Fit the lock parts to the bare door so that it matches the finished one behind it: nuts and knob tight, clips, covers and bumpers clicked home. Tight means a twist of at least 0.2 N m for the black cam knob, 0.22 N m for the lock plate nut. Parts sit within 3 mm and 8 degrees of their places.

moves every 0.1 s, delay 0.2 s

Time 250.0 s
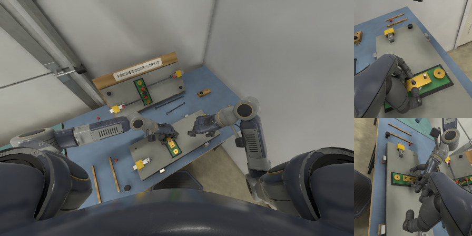C560 R527626301500600500400500500026t516518607i516575608m507544574r490540566l479539560e578622250 L491655304516592465413497451012t517472607i518436608m506455563r490458556l478458551e391589279 E500560

hold
Lt500497498i501503498
Lt499500500i500501500
Lt500502500i500498500
Lt500504500i500497500
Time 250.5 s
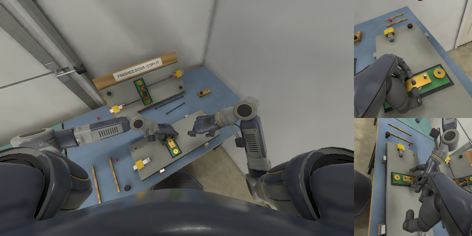C560 R527626301500600500400500500026t516518607i516575608m507544574r490540566l479539560e578622250 L491656304516592465413497451012t517472607i518436608m506455563r490458556l478458551e391589278 E500560

Lt500505500i500495500
Lt500505500i499494500m500501503r500501502l500501502
Lt500502500m500501507r500501503l500501503
Lm500502508r500502507l501502506
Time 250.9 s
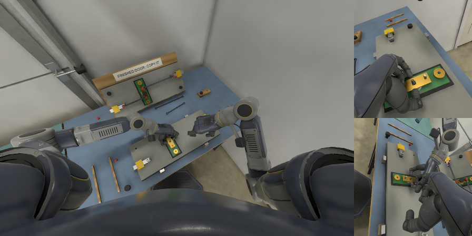C560 R527626301500600500400500500026t516518607i516575608m507544574r490540566l479539560e578622250 L491655304516592465413497451019t517477607i517431608m506455564r490458556l478458551e391589279 E500560

Lt500500499m500500506r500501506l500501504
Li500500499m500500504r500501504l500500503
Lm500499505r500500502l500500502
Lm500499505r500500502
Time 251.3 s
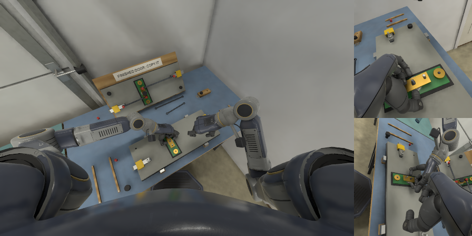C560 R527626301500600500400500500026t516518607i516575608m507544574r490540566l479539560e578622250 L491655304516592465413497451020t517478606i517429608m506457572r490460563l478460556e391589279 E500560

Lm500499505r500500502
Lr500500502l501500501
L500498499m500500501r500500502
L500496499
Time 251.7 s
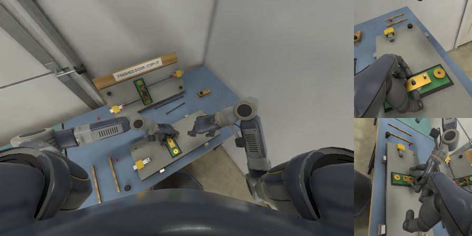C560 R527626301500600500400500500026t516518607i516575608m507544574r490540566l479539560e578622250 L491655304516592465413497451021t517478606i517429607m506456577r490460565l478460558e391589279 E500560

L500491499l500501501
L500484499m500500498e497490505
L500485499
L501492499m500501497
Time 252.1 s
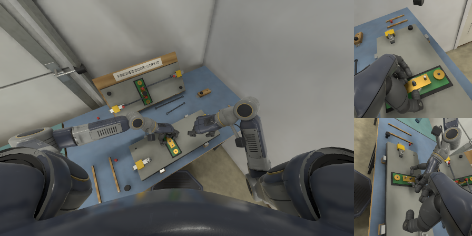C560 R527626301500600500400500500026t516518607i516575608m507544574r490540566l479539560e578622250 L491652304516592465413497451021t517478606i517429607m506456577r490460566l479461559e390586279 E500560

hold
hold
hold
R492502494500499500500t500501500i500499500e502500499 L499490499t500495500i500505500
R483505488500497500500t501504499i501496499m500500499r500500498l500500499e504499498 L495481501501499501500
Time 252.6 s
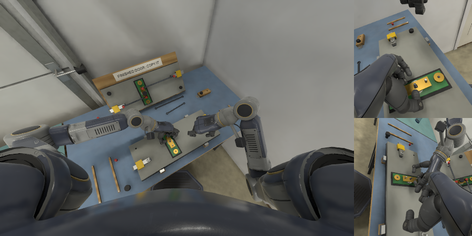C560 R527626301500600500400500500026t516518607i516575608m507544574r490540566l479539560e578622250 L491650304516592465413497451020t517478606i517429607m506457574r490460566l478461559e390585280 E500560

R476507485500495500500t500501500i500499500m499500500r500500499l501500500e509497500 L486482505502494502500
R472509483500492500500t500504499i500496499m500500499r500500498l500500499e507497503 L478486510503487503500t500498500i500505500
R465512478500487500500t500499500i500499500m500500501r500500501l500500501e498500508 L467490515504473505500t500499500e482494465
R458514474500482500500i500501500 L459494518505460506500t500498500i500503500e485511446
